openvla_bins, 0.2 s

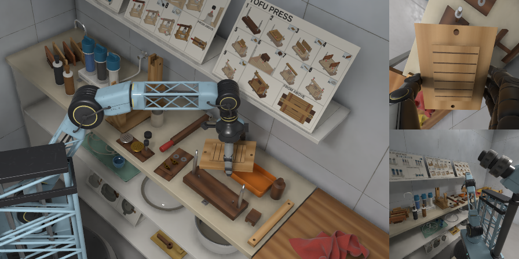R 139 88 1687, 11 72 69, 20 -69 69, 139, tips 0 -82 177, 30 80 179, 0 80 179, -30 80 179. Camera 1422, 9 -71 -70

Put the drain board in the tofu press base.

122 136 110 129 149 167 208 128 128 128 128 128 128 128 128 128 128 128 128
